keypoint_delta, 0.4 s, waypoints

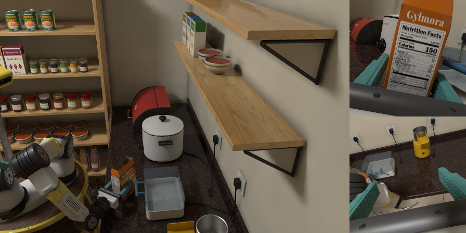R -536 586 689, 88 45 16, 18 -1 -98, 110. L -232 933 1080, 46 -9 88, 89 0 -47, 70. Camera 1917, 1 47 88, 100 -2 0

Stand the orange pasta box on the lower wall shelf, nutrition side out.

R500500500500500500500500500 L501500501494499502505499496
